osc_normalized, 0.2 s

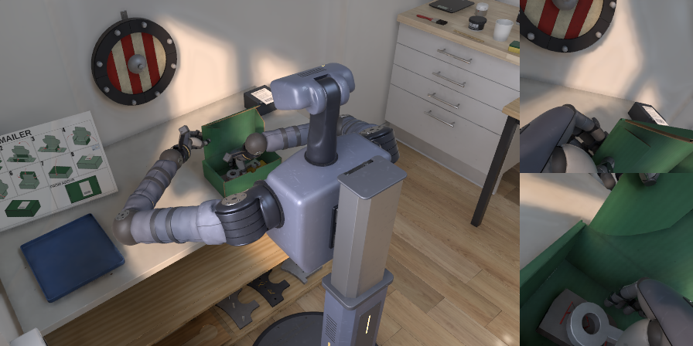R 557 -71 16, 2 1 -100, 100 -5 2, 90, tips 13 -6 124, 20 95 127, 3 102 125, -13 100 122, -28 100 105. L 623 3 164, -3 -91 -41, -100 5 -5, 1, tips 14 -45 119, 20 -61 123, 4 -62 123, -13 -65 122, -28 -66 109. Base. Camera -621 634 1143, 64 -43 -64, -58 -81 -3

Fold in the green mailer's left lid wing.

[0.000, 0.000, 0.000, 0.000, 0.000, 0.000, -0.55, 0.000, 0.000, 0.000, 0.000, 0.000, 0.000, 0.000, 0.000, 0.000, 0.000, 0.000, 0.000, 0.000, 0.000, 0.000, 0.015, -0.006, 0.003, 0.000, 0.000, 0.000, 1.00, 0.011, -0.044, -0.025, 0.000, 0.023, -0.008, 0.000, 0.019, -0.007, 0.000, 0.010, 0.000, 0.000, 0.006, 0.000, 0.000, 0.000, 0.000]
